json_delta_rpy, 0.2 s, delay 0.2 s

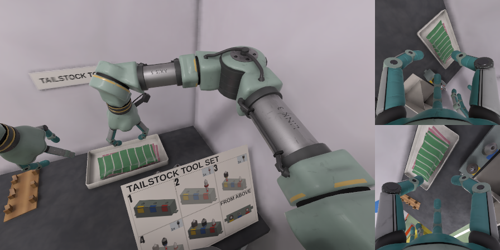R 587 -20 300, 37 0 -93, -93 0 -37, 64, tips 0 -40 147, 34 20 146, -35 20 147. L 586 191 299, 52 -21 -83, 85 1 53, 64, tips 0 40 146, 35 -20 146, -35 -20 147. Base. Camera 108 -33 666, 74 -31 -60, -39 -92 0

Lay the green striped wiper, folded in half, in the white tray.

{"done": true}
